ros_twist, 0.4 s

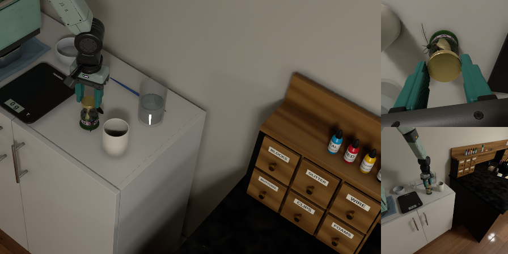R 442 -29 100, 0 0 -100, -94 -33 0, 44. Camera 1257 -911 1277, -33 61 -72, 80 59 13

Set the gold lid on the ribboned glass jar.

twist: {linear: {x: 0.000, y: -0.001, z: -0.060}, angular: {x: 0.00, y: 0.00, z: 0.00}}
gripper: {position: 0.032}
